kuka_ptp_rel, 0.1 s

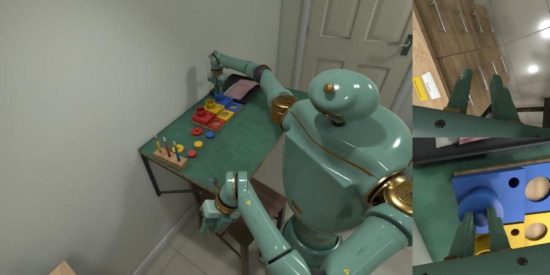R joints 97 112 -81 56 -135 120 48, 113 -795 1047, 1 0 -100, -58 81 0, 17. L joints 86 15 -72 104 96 -124 26, 516 6 1069, 50 -6 -86, -86 11 -50, 25. Torso joints 338. Base. Camera 590 390 1782, -22 -73 -65, -92 38 -12

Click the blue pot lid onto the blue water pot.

R: PTP_REL {A1 0.14, A2 -0.12, A3 -0.29, A4 -0.31, A5 0.18, A6 -0.26, A7 -0.04}
R: GRIP(0.0)
L: PTP_REL {A1 0.03, A2 -0.08, A3 -0.03, A4 -0.06, A5 0.02, A6 -0.03, A7 0.04}
